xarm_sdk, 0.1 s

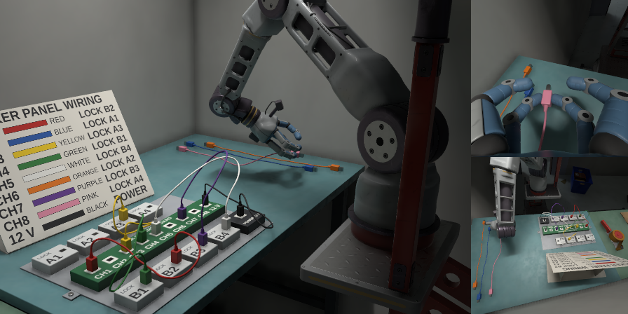R 662 -347 81, -69 -45 -56, -43 89 -17, 46, tips 18 -30 130, 18 32 130, -18 8 143, -18 -18 146. Base. Camera 50 986 533, 50 -81 -31, -85 -53 1
arm.set_servo_cartesian([662.1, -347.4, 81.1, -162.9, -53.8, -168.2])
arm.set_gripper_position(312)
arm.move_thumb(18.3, -30.5, 130.0)
arm.move_index(18.4, 31.8, 130.3)
arm.move_middle(-18.4, 8.4, 142.8)
arm.move_ring(-18.4, -18.3, 146.1)
base.move(0.0, 0.0, 0.0)

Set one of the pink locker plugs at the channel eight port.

arm.set_servo_cartesian([680.9, -327.0, 92.4, -158.4, -50.2, -157.2])
arm.move_thumb(18.4, -29.7, 129.7)
arm.move_index(18.4, 31.7, 129.9)
arm.move_middle(-18.4, -3.8, 136.5)
arm.move_ring(-18.4, -6.1, 141.4)
